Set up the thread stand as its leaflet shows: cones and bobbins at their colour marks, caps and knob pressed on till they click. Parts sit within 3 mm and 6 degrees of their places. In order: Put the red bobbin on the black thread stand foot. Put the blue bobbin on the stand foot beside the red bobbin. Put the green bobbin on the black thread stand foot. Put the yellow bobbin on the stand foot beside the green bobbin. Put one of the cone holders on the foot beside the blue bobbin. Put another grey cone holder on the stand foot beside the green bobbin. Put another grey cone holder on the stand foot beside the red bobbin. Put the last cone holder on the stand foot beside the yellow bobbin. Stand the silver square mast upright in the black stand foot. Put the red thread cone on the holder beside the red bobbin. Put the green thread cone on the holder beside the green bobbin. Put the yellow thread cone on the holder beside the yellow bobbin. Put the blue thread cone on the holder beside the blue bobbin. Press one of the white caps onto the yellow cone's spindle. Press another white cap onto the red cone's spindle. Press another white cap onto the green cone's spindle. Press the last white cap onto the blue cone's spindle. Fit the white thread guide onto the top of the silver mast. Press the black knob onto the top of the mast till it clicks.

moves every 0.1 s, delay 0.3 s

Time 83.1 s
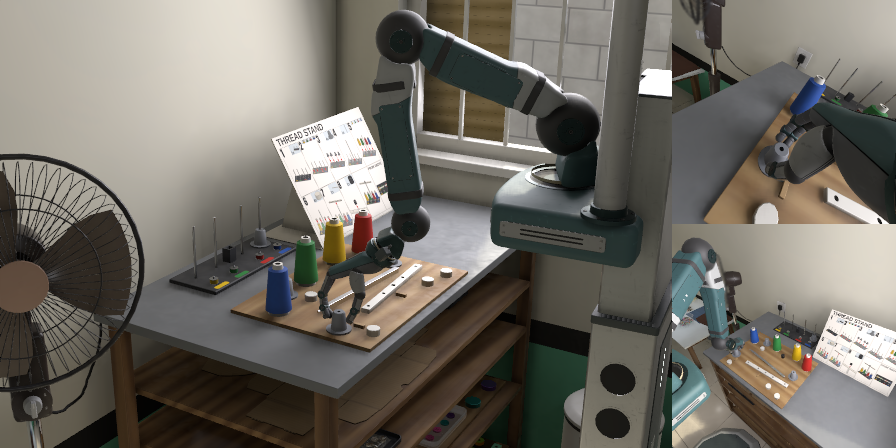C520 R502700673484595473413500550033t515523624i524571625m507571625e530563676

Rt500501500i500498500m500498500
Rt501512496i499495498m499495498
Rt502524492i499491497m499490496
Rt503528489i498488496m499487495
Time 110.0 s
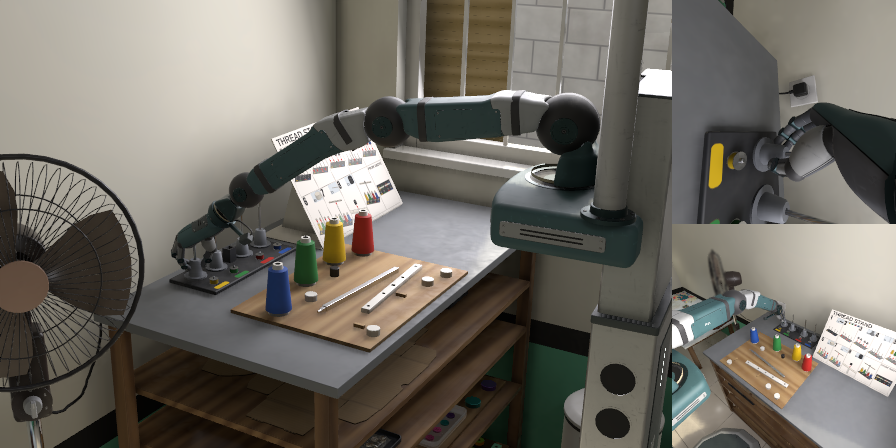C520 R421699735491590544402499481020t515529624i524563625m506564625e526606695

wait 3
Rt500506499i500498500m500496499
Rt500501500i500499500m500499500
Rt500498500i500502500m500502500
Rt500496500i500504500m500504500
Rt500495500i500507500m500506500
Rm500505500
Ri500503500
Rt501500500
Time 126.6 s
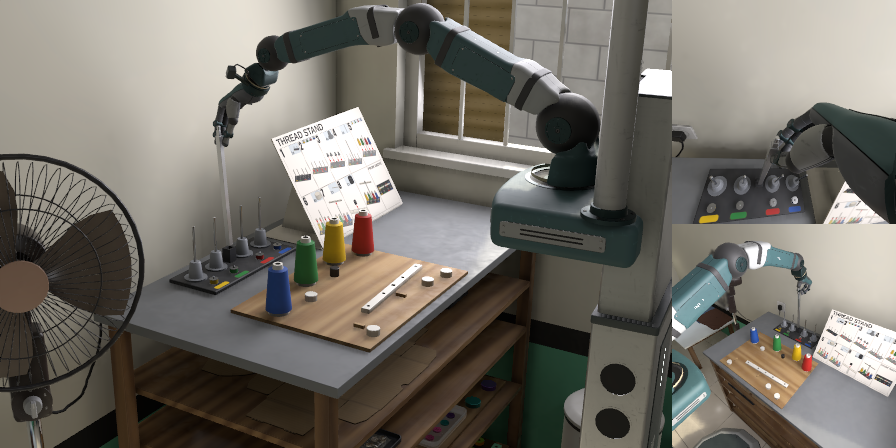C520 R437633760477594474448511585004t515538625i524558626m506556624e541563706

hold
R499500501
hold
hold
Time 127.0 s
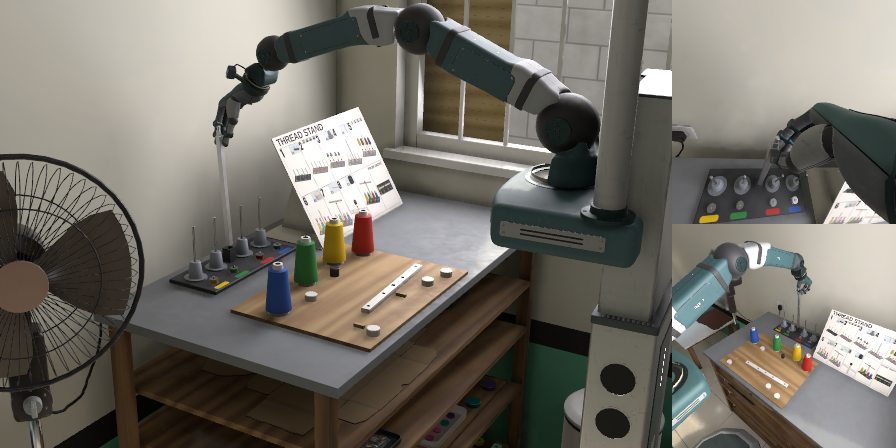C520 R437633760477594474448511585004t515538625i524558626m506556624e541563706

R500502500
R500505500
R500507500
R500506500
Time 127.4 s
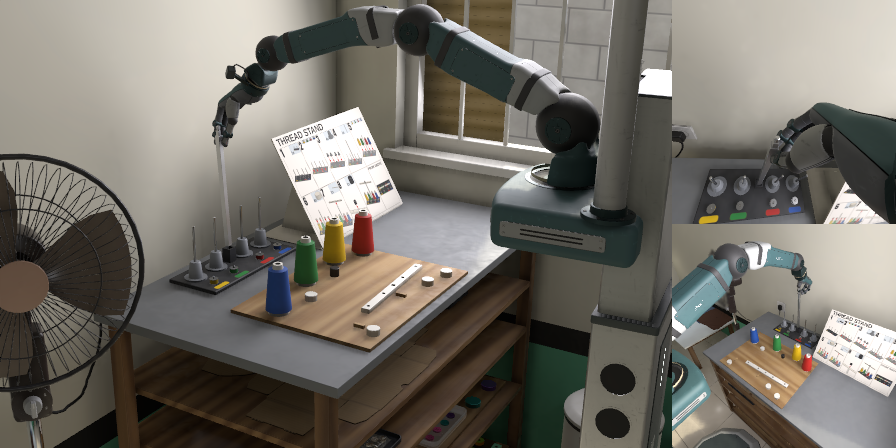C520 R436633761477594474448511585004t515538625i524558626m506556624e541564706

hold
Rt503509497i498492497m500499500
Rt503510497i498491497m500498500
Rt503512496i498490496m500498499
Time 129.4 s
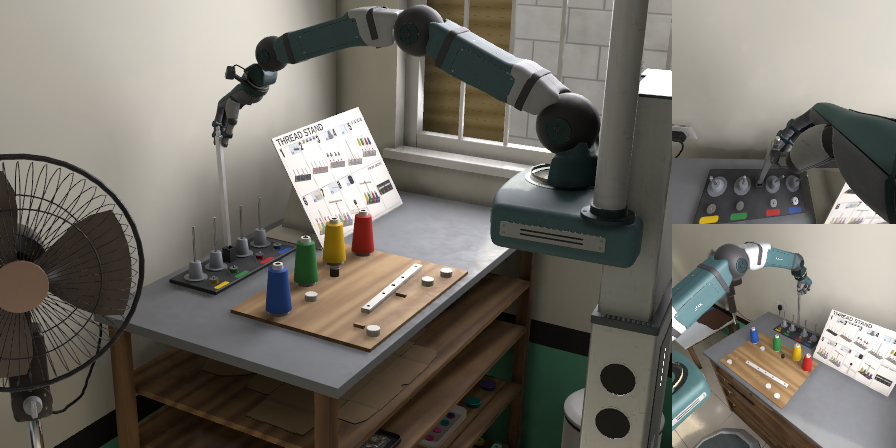C520 R436633761477594474448511585004t515538625i525558626m506556624e540564706

hold
R501500501
hold
hold
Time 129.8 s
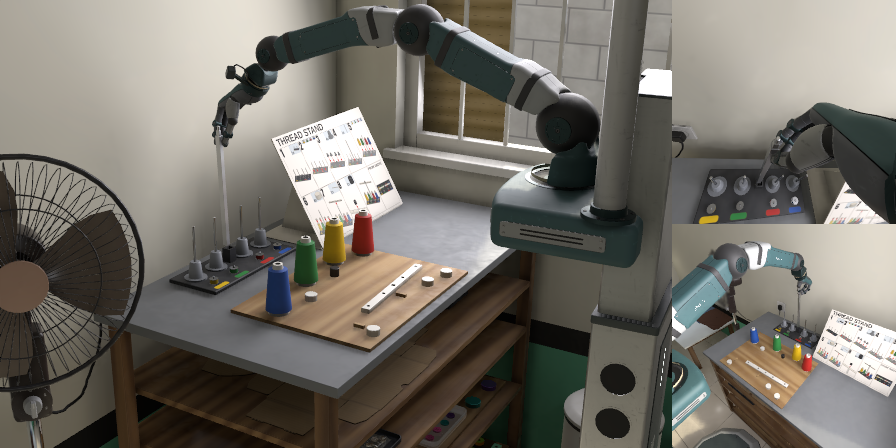C520 R436633761477594474448511585004t515538625i525558626m506556624e541564706

hold
hold
hold
hold
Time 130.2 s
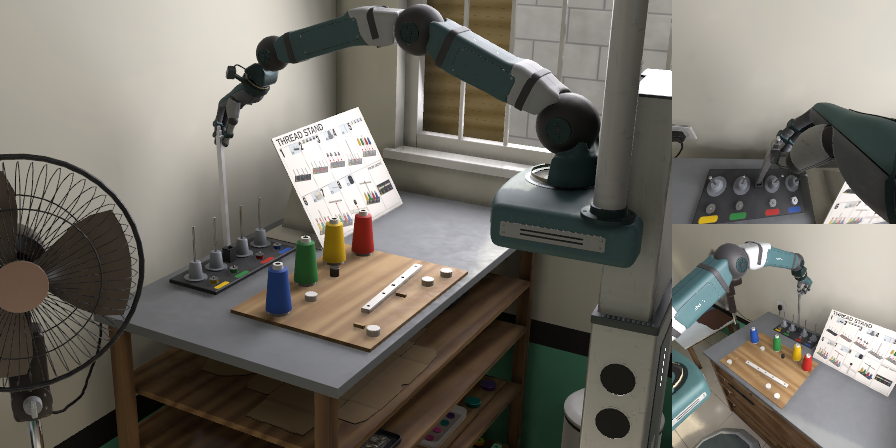C520 R437633761477594474448511585004t515538625i525558626m506556624e541564706

hold
hold
hold
R500500500499501500500
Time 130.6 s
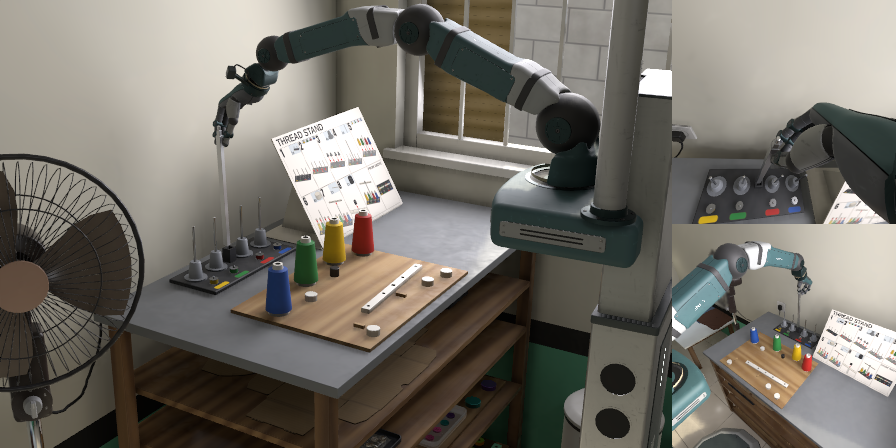C520 R437633761477594474448511585004t515538625i525558626m506556624e541564706

R500500501
R500500502
R500500502499501499500
R499500502
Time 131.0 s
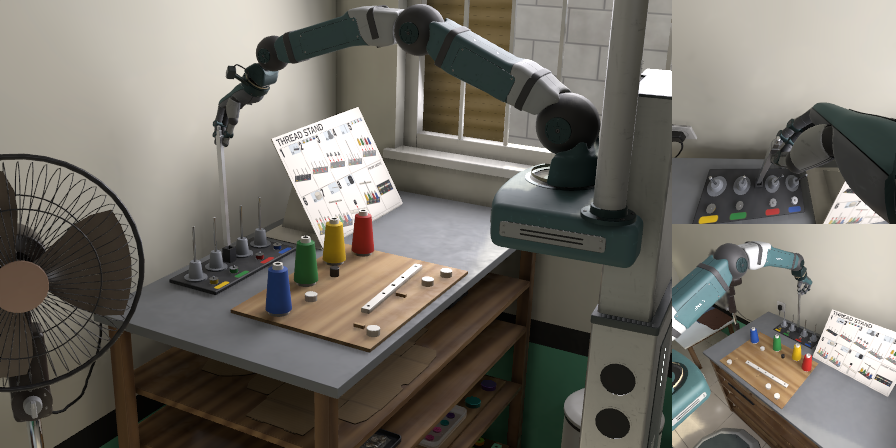C520 R437633761477594474449511585004t515538625i525558626m506556624e541564706

R499501502498501499500
R499500502498502499500
R500500502
hold
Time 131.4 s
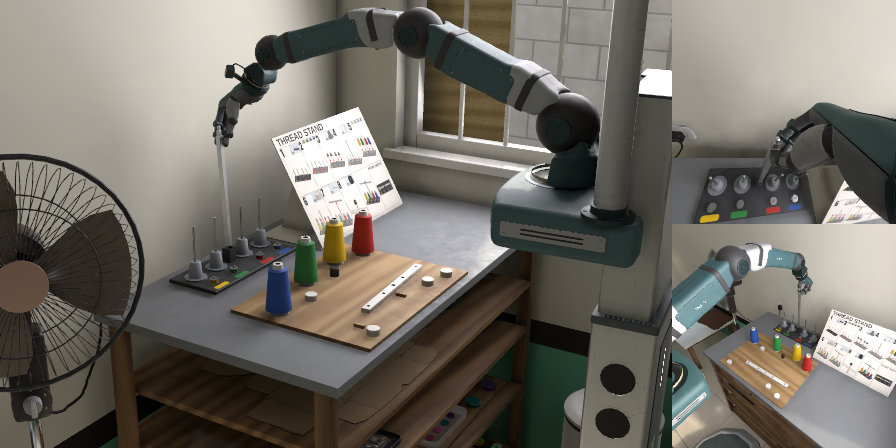C520 R437633762477594473450513586004t515538625i525558626m506556624e540566707

R500499501499501500500
R500499501
R500500501
hold
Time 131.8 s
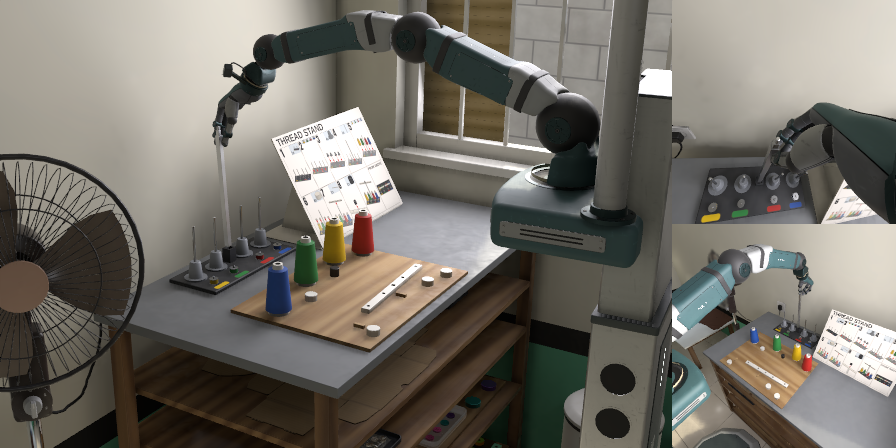C520 R436633762478593471452515586004t514538625i525558626m506556624e539568708

hold
hold
hold
hold
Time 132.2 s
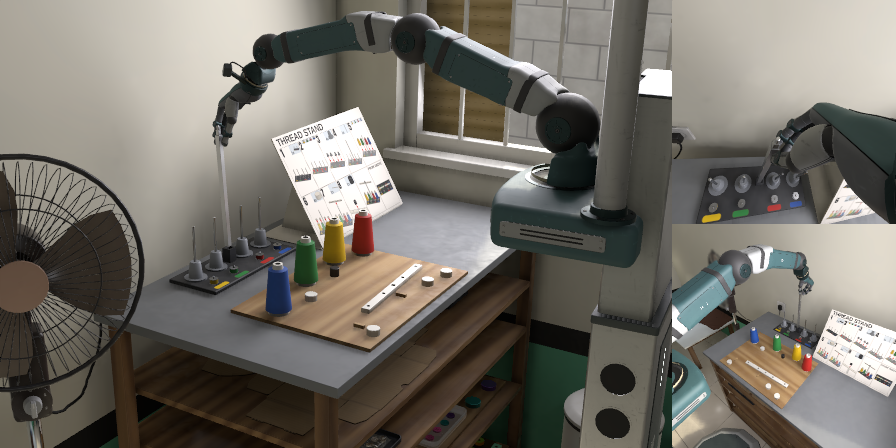C520 R436633762478593471452516587004t514538625i525558626m506556624e539568708

hold
hold
hold
R501499499
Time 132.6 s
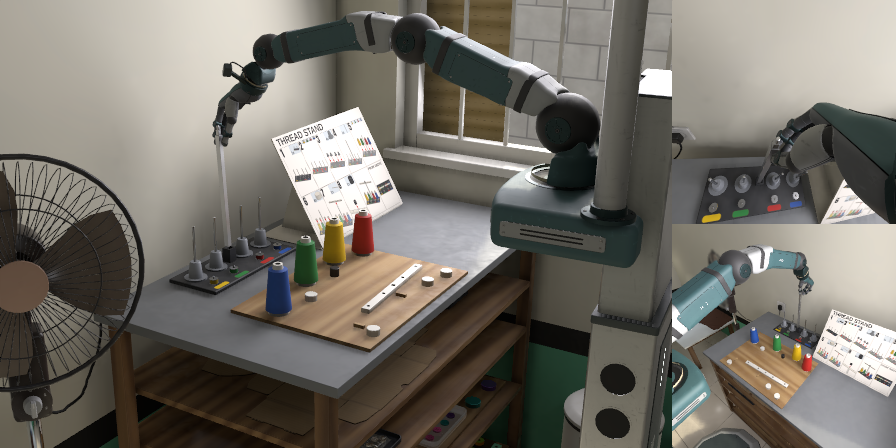C520 R436633762478593471452516587004t514538625i525558626m506556624e539568708

R501499498
R501499498
R501500498
R501500499
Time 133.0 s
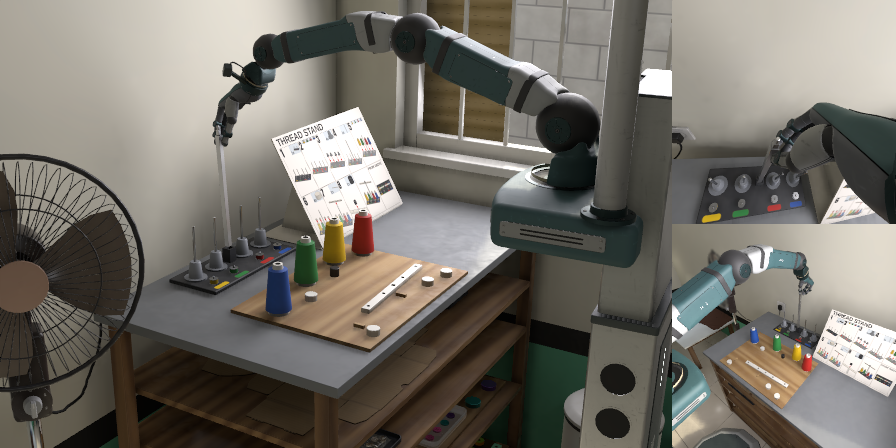C520 R436633762478593471452516587004t514538625i525558626m506556624e539568708

R501500499
hold
hold
hold
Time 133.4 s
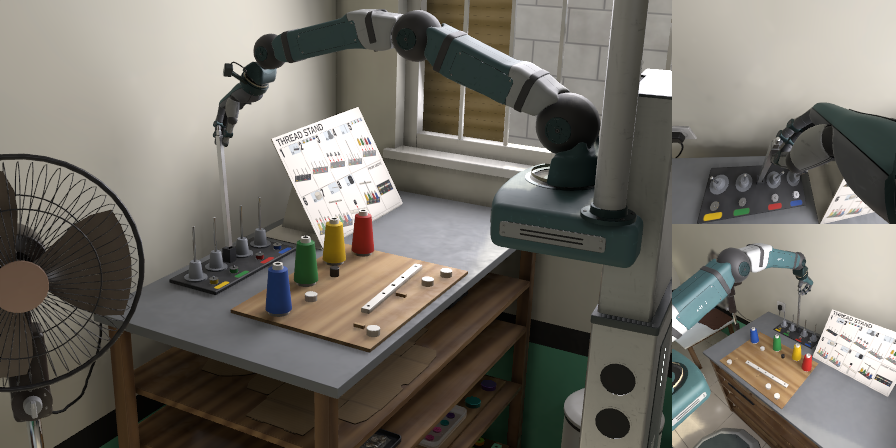C520 R437633762478593471452516587004t514538625i525558626m506556624e540567707

hold
hold
hold
hold
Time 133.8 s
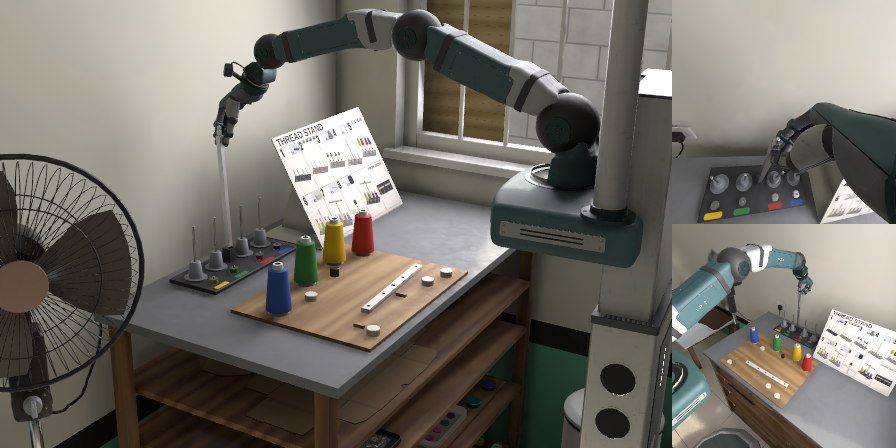C520 R437633761478593471452516587004t514538625i525558626m506556624e540566707

hold
R500499501
hold
R500499502
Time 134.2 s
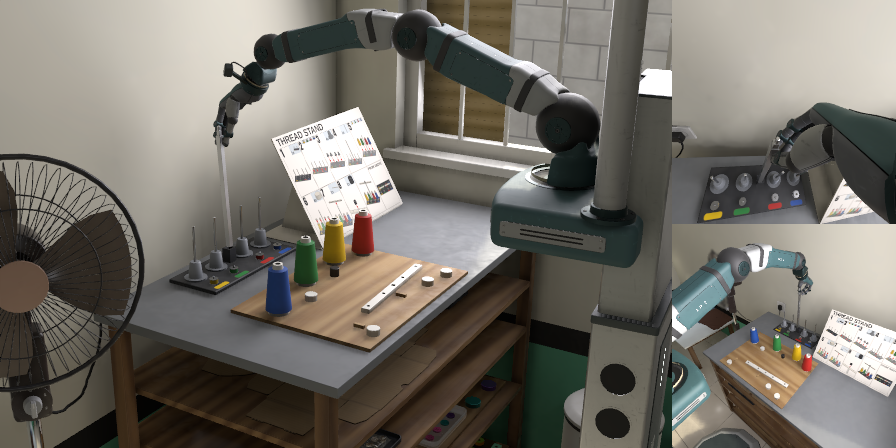C520 R437633761478593471452516587004t514538625i525558626m506556624e540566707

hold
R500500501
hold
hold
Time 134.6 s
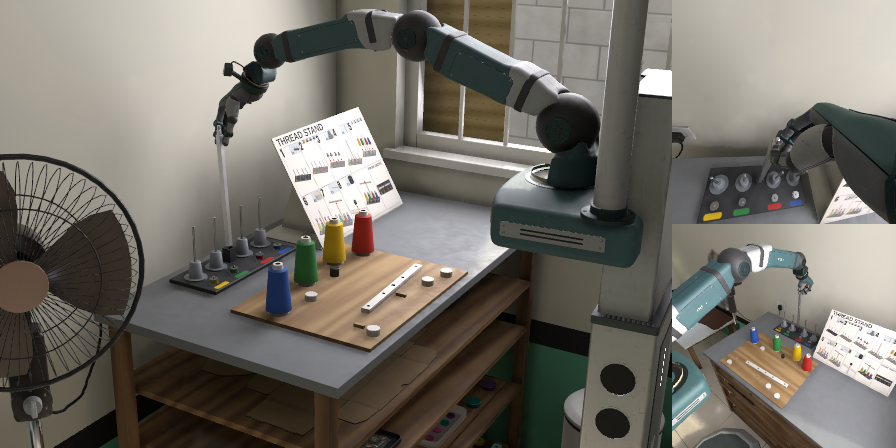C520 R437633762478593471452516587004t514538625i525558626m506556624e540567708

hold
hold
hold
hold
hold
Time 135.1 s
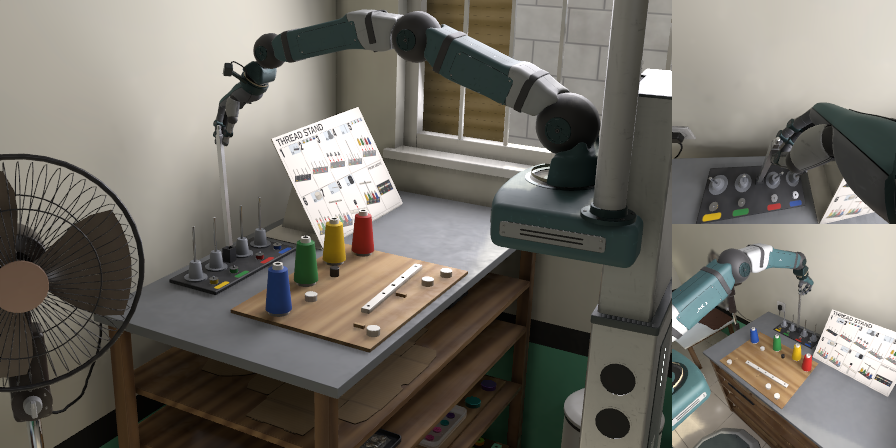C520 R437633762478593471452516587004t514538625i525558626m506556624e540567708

hold
R500499501
R499500501
hold
R500500501
R500502501
R500504501
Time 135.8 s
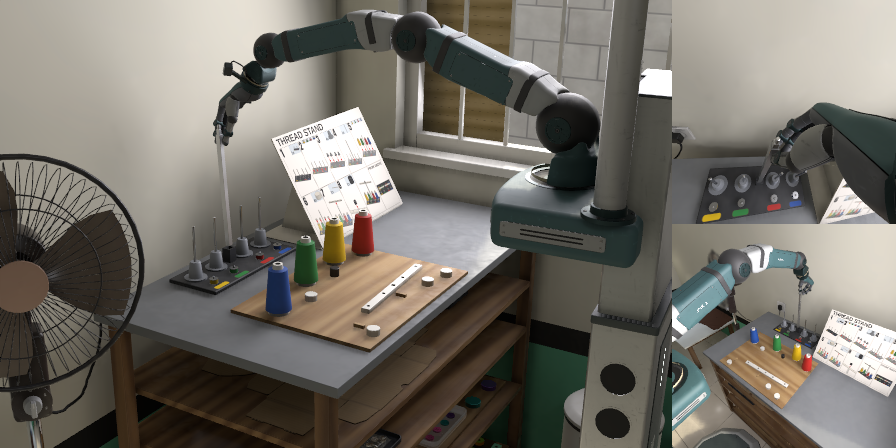C520 R436633762478593471452516587004t514538625i525558626m506556624e539568708

R500506500
R500506500
hold
hold
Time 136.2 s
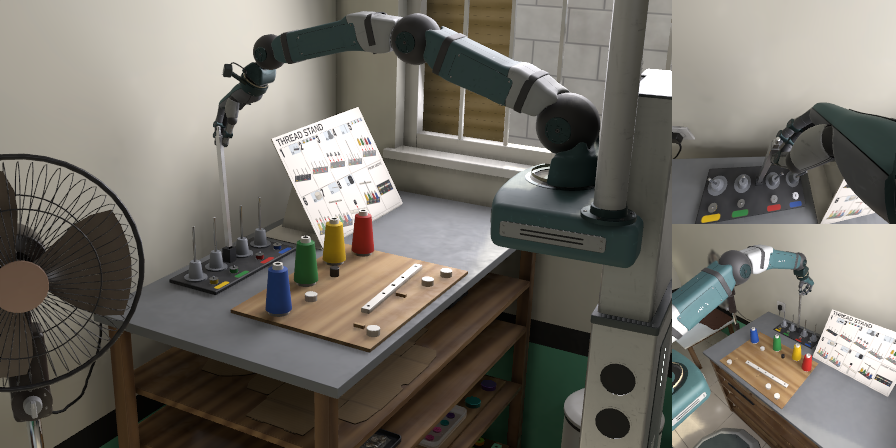C520 R436634763478593471452515587004t514538625i525558626m506556624e539569708

hold
R503500501500501500500
R505501502
R505501503500501500500
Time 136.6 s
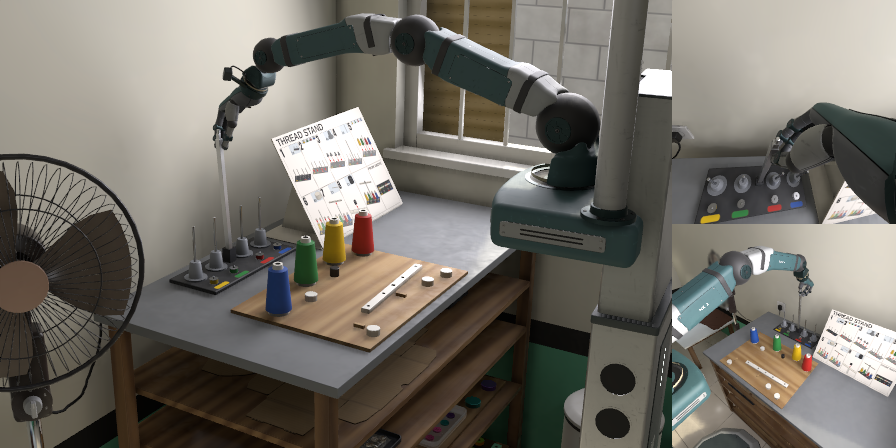C520 R436635763478593471452515587004t514538625i525558626m506556624e539569708

R505501502499502500500
R504502502
R504503502500501500500
R503506501
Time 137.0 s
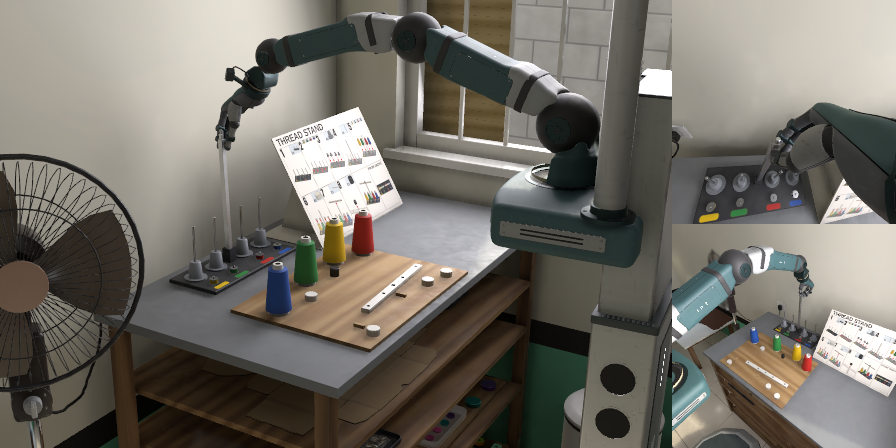C520 R438636763477593471453516587004t514538625i525558626m506556624e540568708

R501507500t504508498
R500510500
R500513500
R500513500
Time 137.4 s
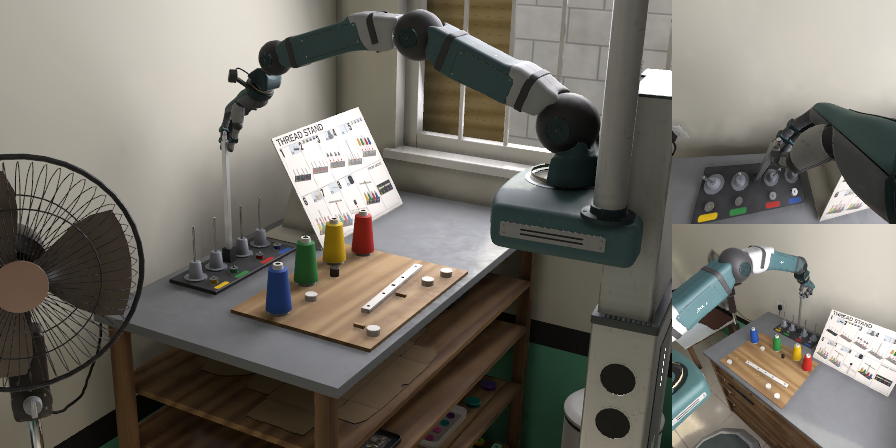C520 R439637764476593471455516588004t514538625i525558626m506556624e541567709

R500511500
R500506500
hold
Rt505509497m500499499
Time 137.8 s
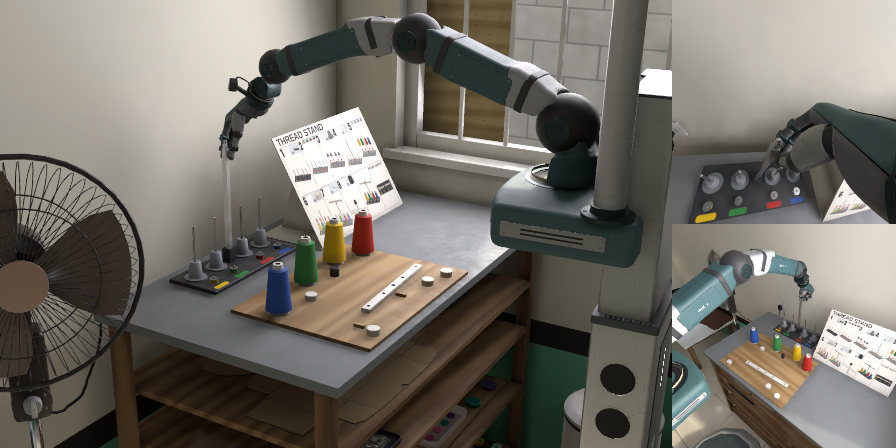C520 R439642764477593471455516588004t514538625i525558626m506556624e540568709

Rt505511496i498491497m500498499
Rt505512496i497490497
Rt505513495i497489496m500498499
Rt504510497i498491497
Rt501503499i500497499m500501500
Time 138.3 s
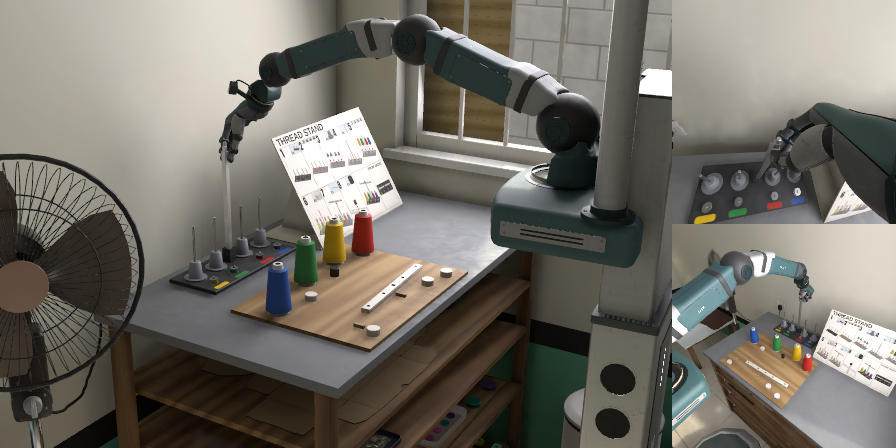C520 R439643764476593471455516588003t515539624i525558626m506555623e540569709

Rt500499500i500501500m500502501
Rt500497500i500503500m500505501
Rt500495500i500505500m500506501
R500501500t501491500i500507499m500506501
Rt501493500i499504499m500505501
Rt500496500i499501500m500504501
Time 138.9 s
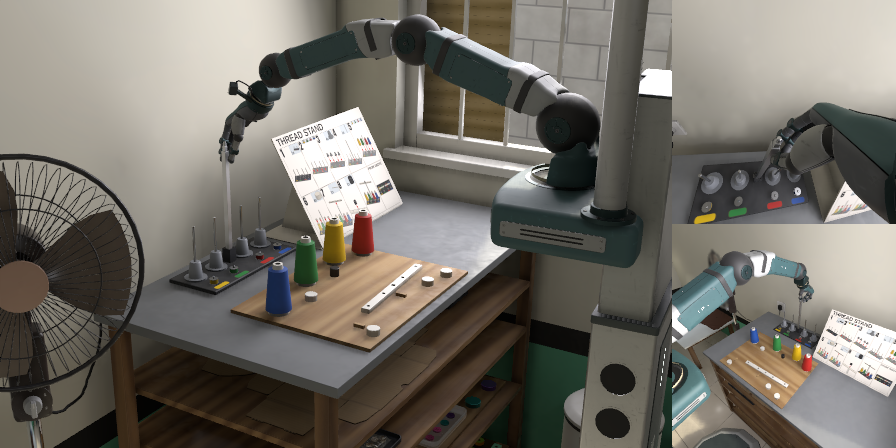C520 R439644764477593471455516588007t514536624i525560626m506557623e540569709

hold
hold
hold
R508499501501499500500t500489500i500511500m500512501
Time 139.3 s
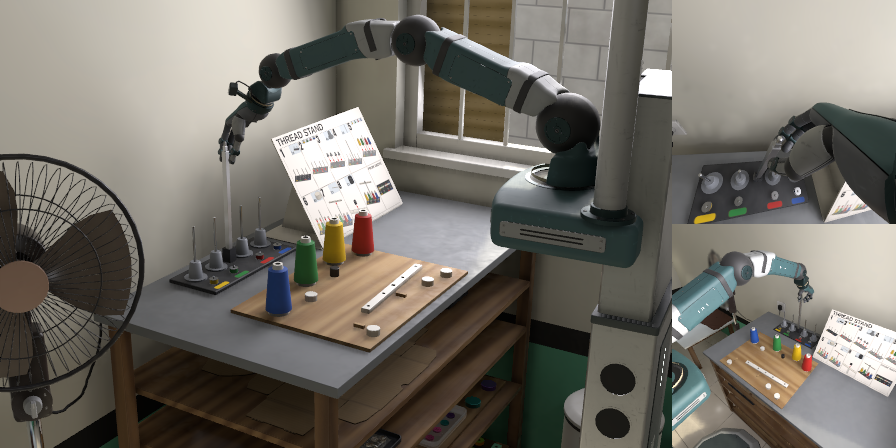C520 R439644764477593471455516588020t515529624i524565626m506564625e540569709

R518499503502498499500t500485500i500515500m500516501
R531504505504497498500m500513500
R541511507505495497500
R546515508505495496500
R547516508505495496500
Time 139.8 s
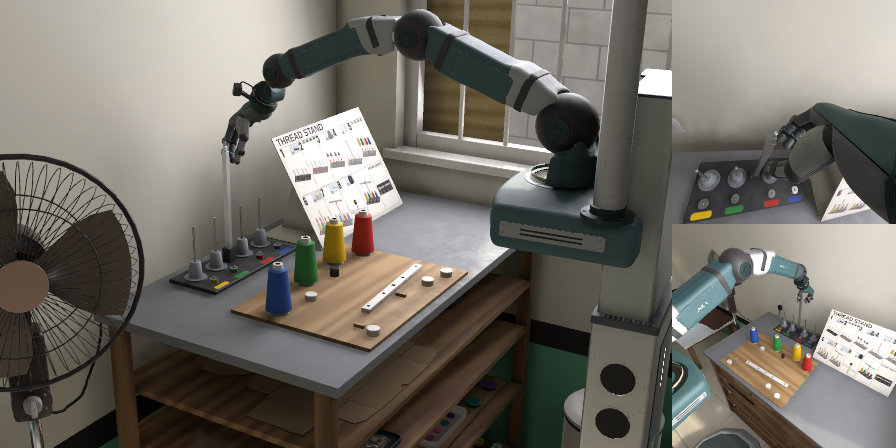C520 R443644765478593472454515587038t515520624i524574626m506574626e542565709

R547517508506495496500
R547518508506495496500
R547518508505496496500
R548518508505496496500
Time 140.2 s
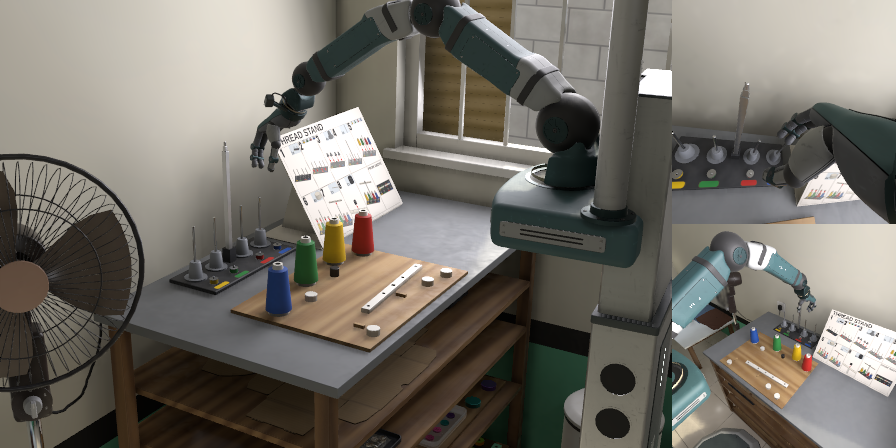C520 R461650768484596478448510585050t515514624i524579626m506580625e549554710

R548519508506496496500
R548519508506497496500
R547519508505497496500
R547519508505498496500
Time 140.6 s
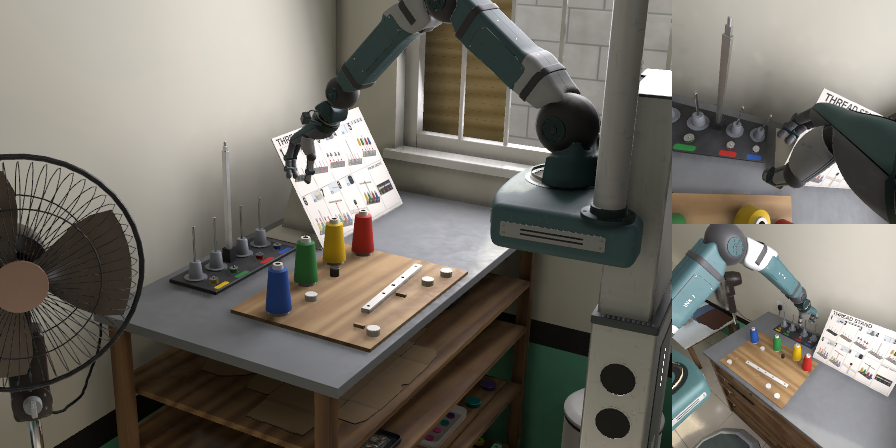C520 R482658771490598486443506582051t515514624i524580626m506580625e556548711

R546520508505498496500
R542520508505499496500
R532519506504499497500
R520515504
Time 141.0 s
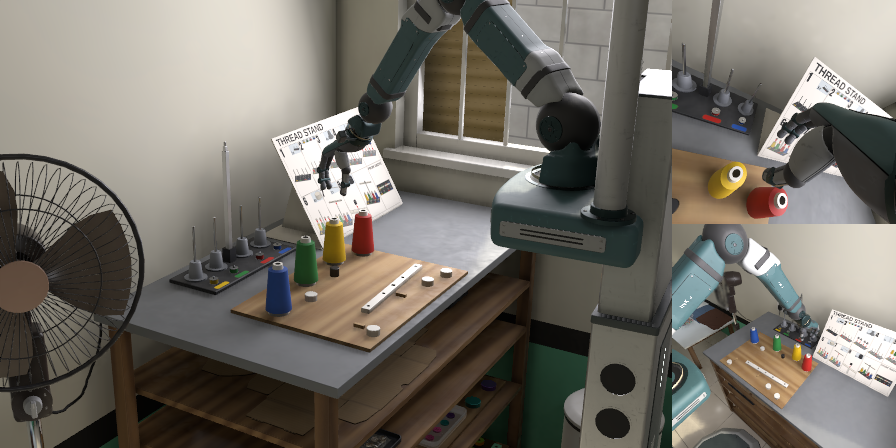C520 R502666774496600494440502580051t515514624i524580626m506580625e563546715

R510508502501500499500
hold
hold
hold
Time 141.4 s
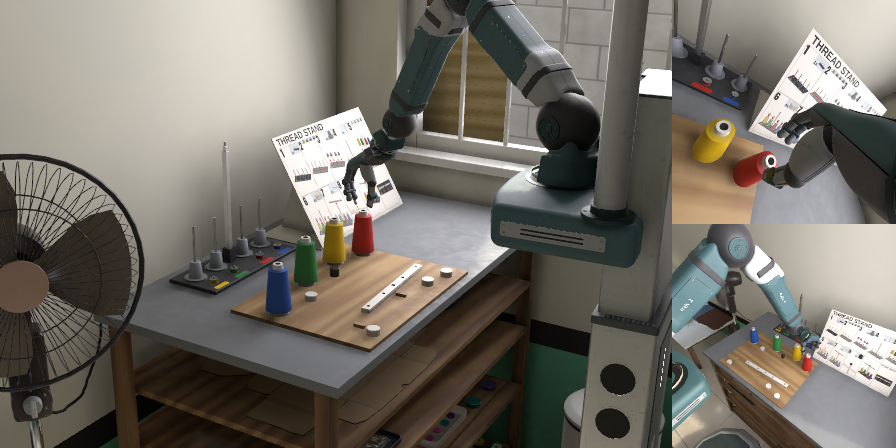C520 R515674777500600500439500579051t515514624i524580626m506580625e566547719

hold
R500507500
R500514500
R500520500
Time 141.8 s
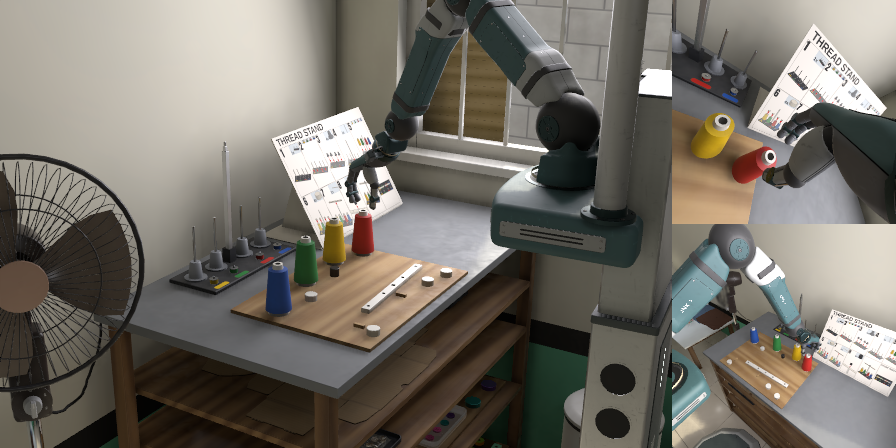C520 R516674777500600500439500579051t515514624i524580626m506580625e566547719

R501523500
R501521500
R500516500
R500509499
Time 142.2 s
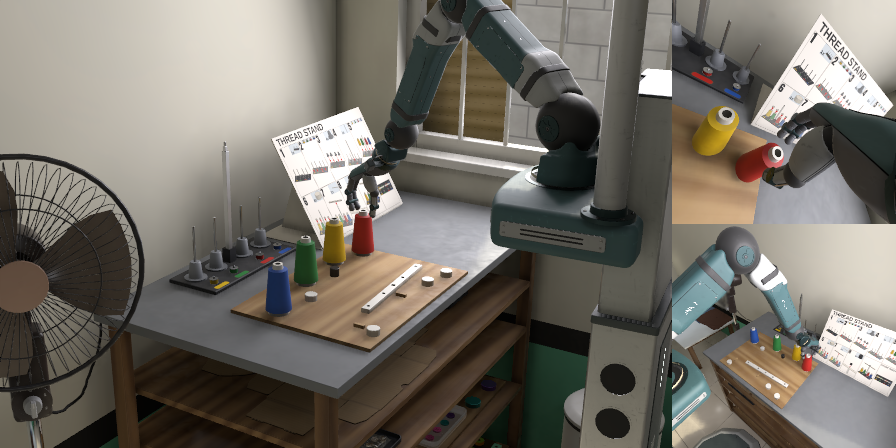C520 R517681777500600500439500579051t515514624i524580626m506580625e564551721

hold
hold
Rt500506500i500494500m500495500
hold
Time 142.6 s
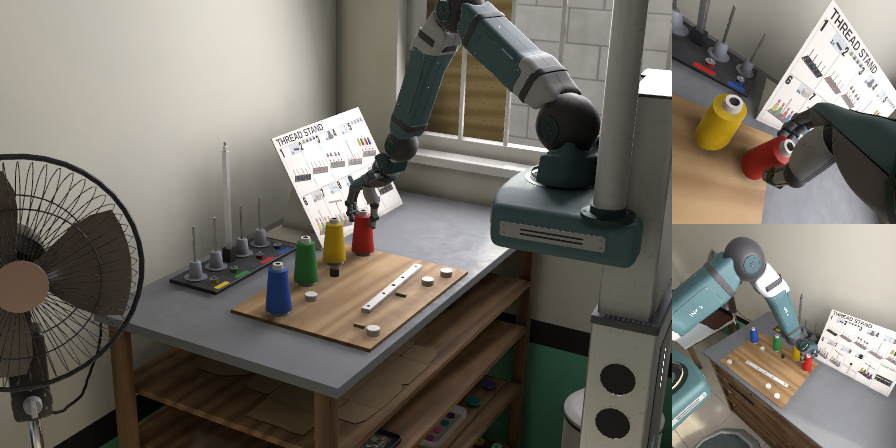C520 R517687777500600500439500579051t515514624i524580626m506580625e562556724

Ri500494500m500495500
Rt500501500m500499500
Rt501508499i499494499m500496499
Rt501517497i499491498m500493498
Rt501513497i499493498m500495498
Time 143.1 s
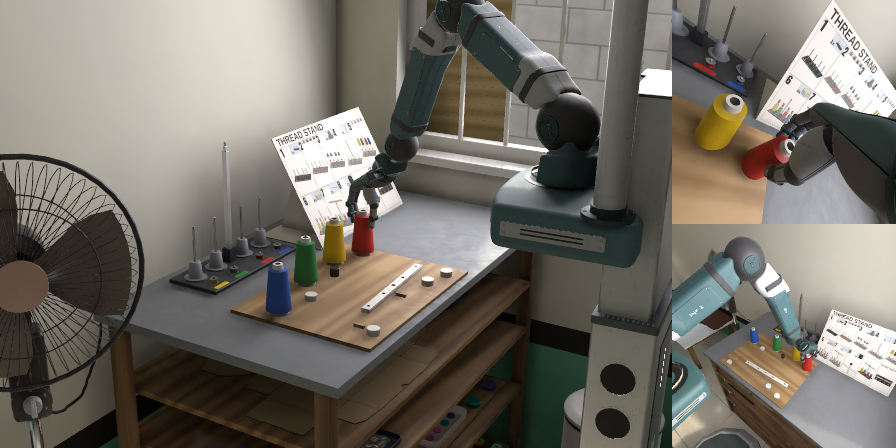C520 R517686777500600500439500579040t515519624i524574626m506575625e562556724

Rt501512498i499491499m500494499
Rt501510498i499492498m500495499
Rt501509499i499493499
Rt501507499i499495499m500497500
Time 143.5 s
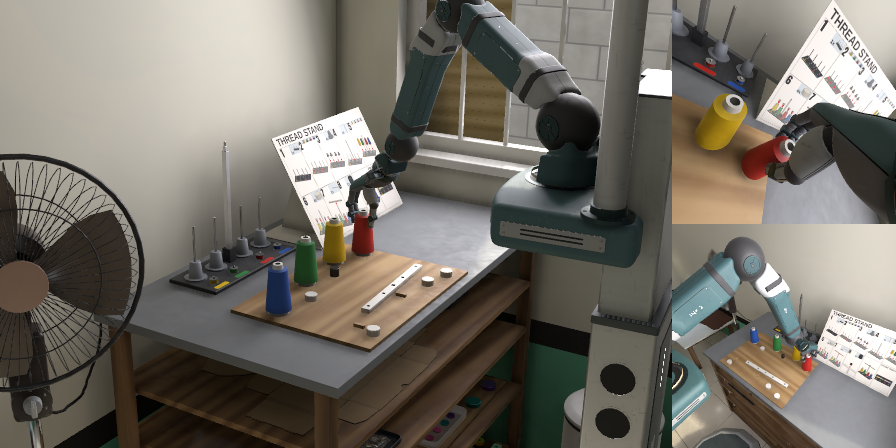C520 R517686777500600500439500579036t515522624i524572625m506573625e562556724

R500498500t501505499i499496499m500498500
R500490500t500504500m500499500
R498479500i500497500
R493465500500499500500
R485455500500497500500
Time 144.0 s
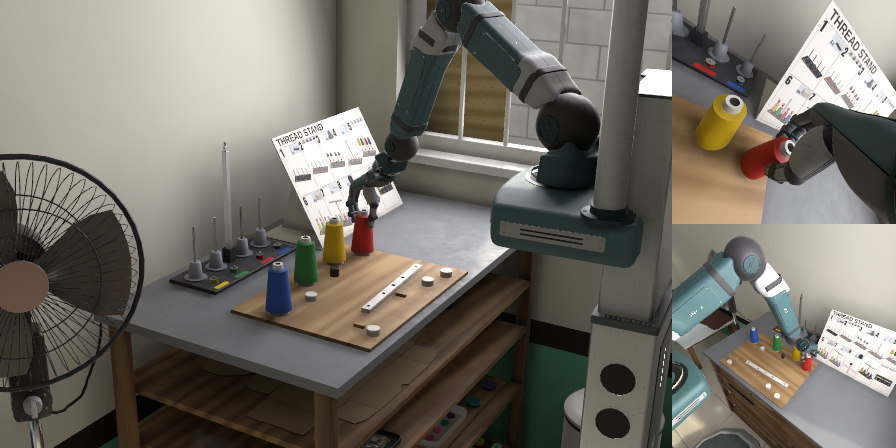C520 R517686777500600500439500579037t515520624i524572625m506572625e562556724

R474455499500496500500t501504499
R465460498500495500500t501503499m501500500
R457468497500494500500t501502499i499498499
R451476497500493500500
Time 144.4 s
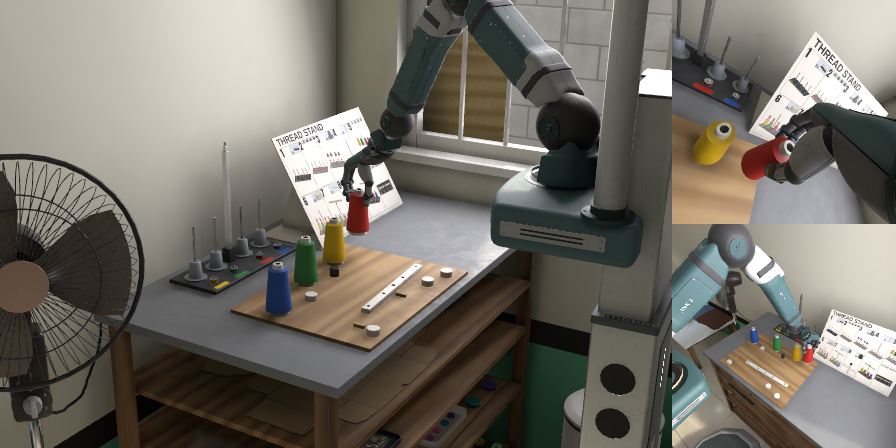C520 R512670777500600500437500578037t515520625i524572626m506573625e565547718

R447482497500493500500t500503500
R447487496500493500500t500507499i500496499m499498499
R446489496500493500500t501511498i500494499m499496498
R445490495500493500500t501512498m500495499
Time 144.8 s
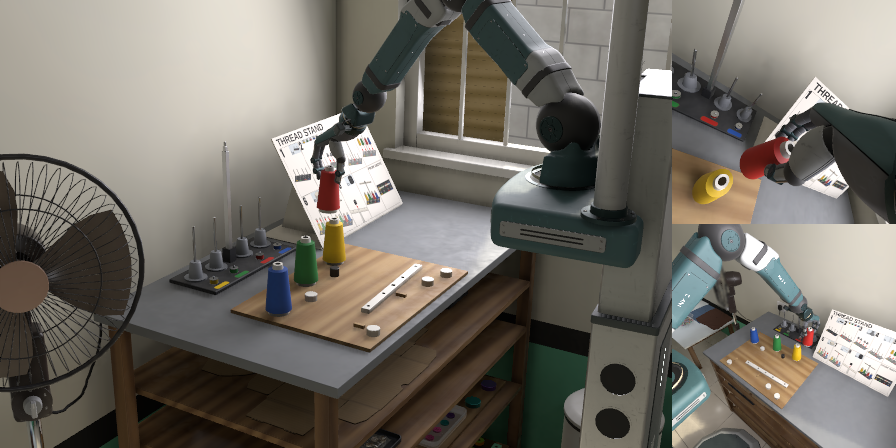C520 R493658776500600500430500571038t515519624i524572625m507573625e562544713

R445491496500494501500i499494499m500496499
R446491496500495501500t501510498
R447492496500495501500t501509499
R448494496501495501500t500508499i499495499m500497499
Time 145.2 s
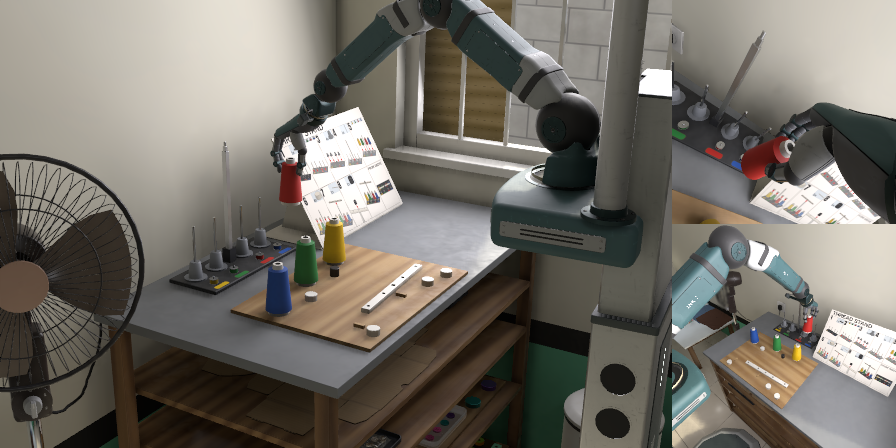C520 R470653775501600500423501564036t515521624i525572625m506572625e553552712

R460499497501496501500t500507499
R474503498t500507499i499496500m500498500
R488502499500499501500t501506499
R496500499t501505499
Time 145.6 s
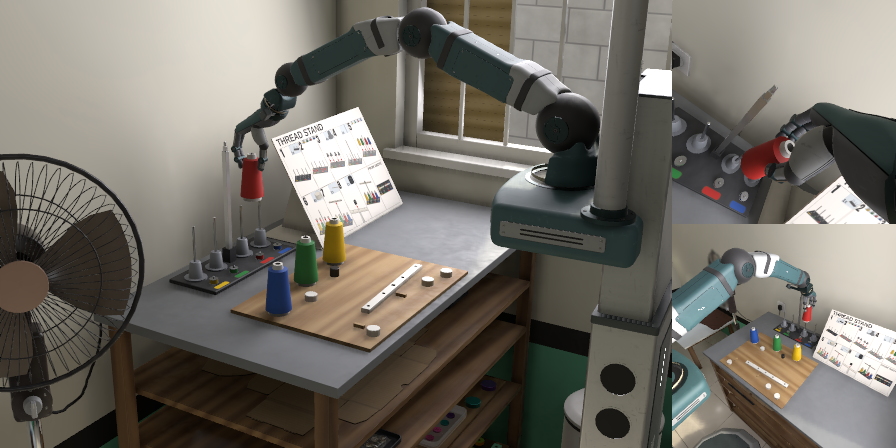C520 R448650773501600500418501558036t515520624i524572625m506572625e543566712

Rt501504499i500497499m500499499
Rt500503499
Rt500503500
Rt500506500m500498500
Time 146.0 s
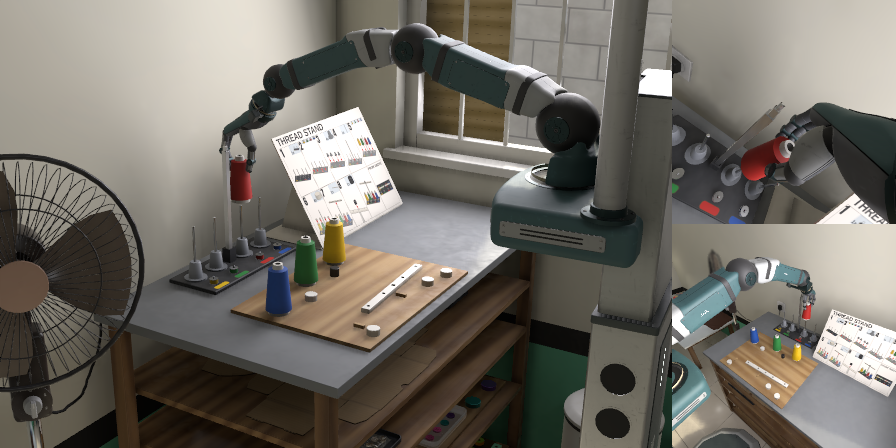C520 R444651773500600500418500557037t515520624i524572626m506572625e540574712

Rt501511498i499495499m500496499
Rt501513498i499493499m500495499
R500501500t501510498i499494499m500496499
R500506501t501507499i499495499m500497499
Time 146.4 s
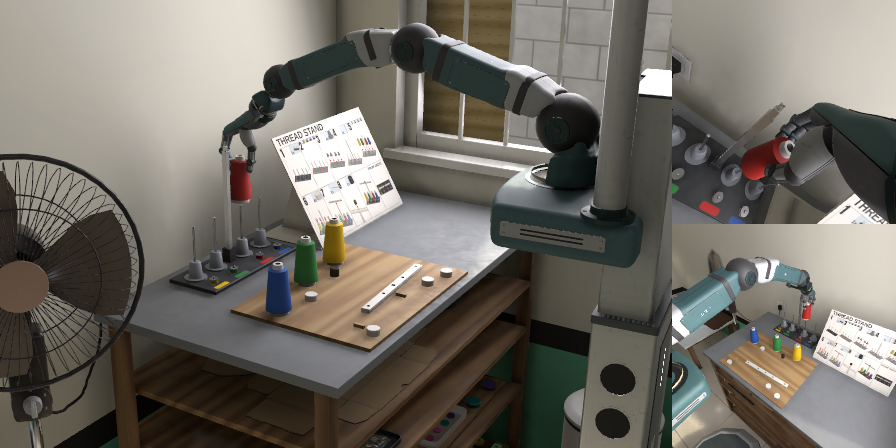C520 R444651773500600500418500557037t515520624i524572625m506573625e540573712

R499513502t501506499i499496499m500498499
R499524502t500505499
R500534501i500497500m500499500
R501539500t500506499i500496500m500498500
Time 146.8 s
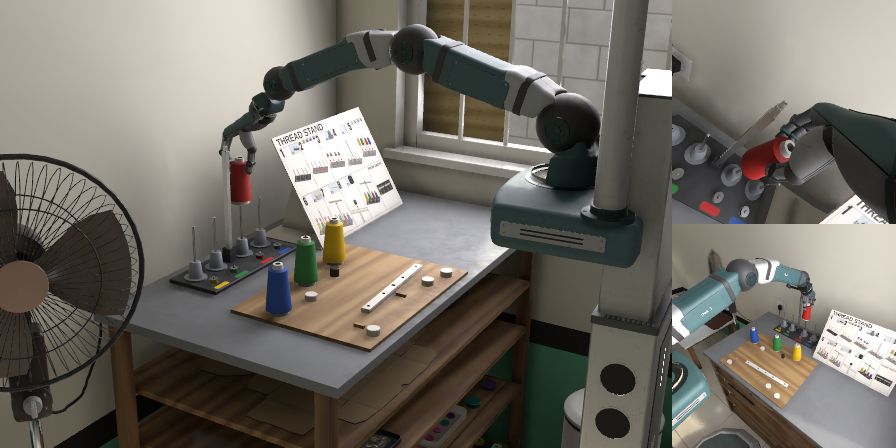C520 R444653773500600500418500557036t515521624i524572626m506572625e539574712

R500540500t501508499m500497500
R500541500i499495499
R500540500t501506499i499496499m500498499
R501532500t501504499i499497499
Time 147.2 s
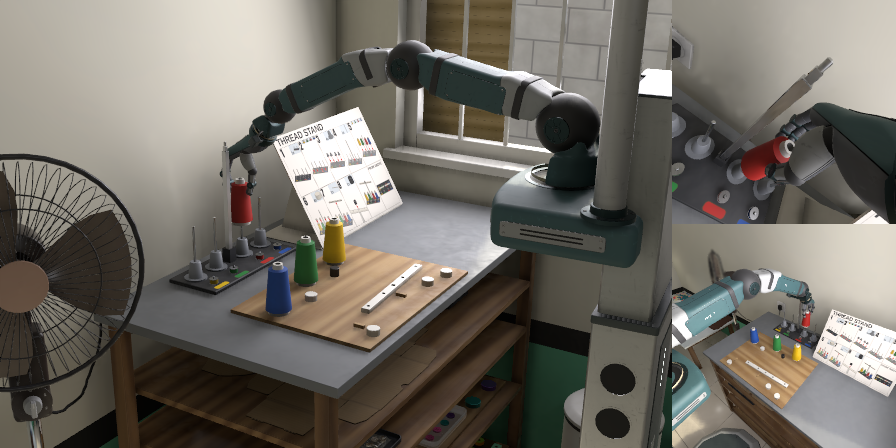C520 R444668774500600500418500557037t515520624i525572626m506573625e538582713

R500522500t501503500m500499500
R500511500m500499500
Rt500508499i499496499m500497499
hold
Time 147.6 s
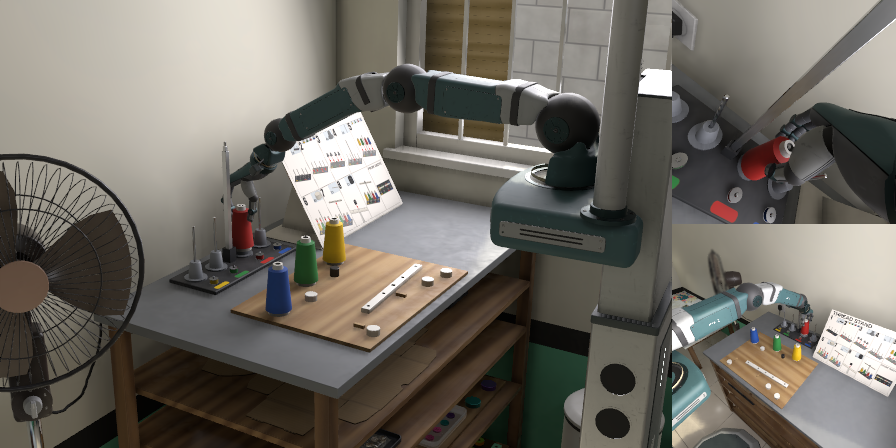C520 R444683774500600500418500557037t515520624i524572626m506572625e536594714

hold
Rt500505500i500497500m500499500
Rt500502500i500499500
Rt500499500i500501500m500501500
Rt500497500i500503500m500503500
Rt500495500i500505500m500505500
